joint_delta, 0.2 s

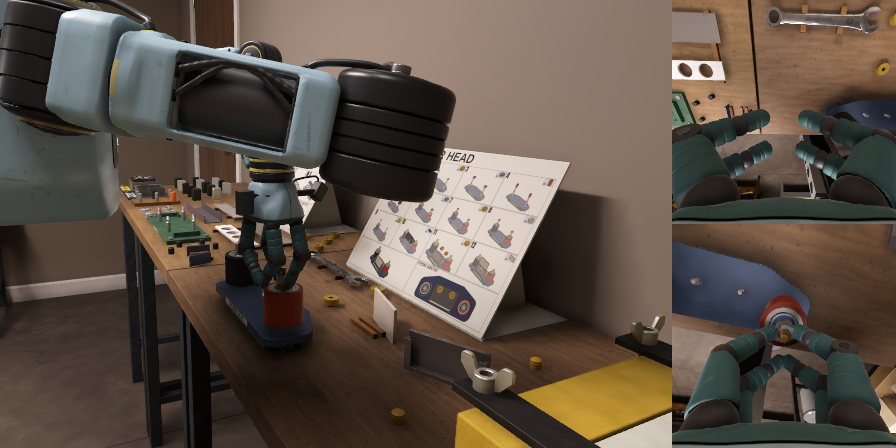R joints 77 43 -86 135 -100 94 -12, 311 -98 108, 0 -1 -100, 23 -97 1, 12, tips 18 -14 130, 19 14 131, -19 4 128, -19 -5 128. L joints 106 66 -96 116 -80 94 -39, 423 261 205, 0 -1 -100, 2 -100 1, 24, tips 19 20 109, 19 -20 109, -19 -19 109, -19 20 109. Torso joints 734. Base. Camera 62 -745 334, 46 86 -21, 88 -47 3

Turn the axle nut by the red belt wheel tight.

R479477520489491514859488t500533478i500453459m500463465r500537466 L500500500501500500500501t500500500i500500500m500500500r500500500 B500500500
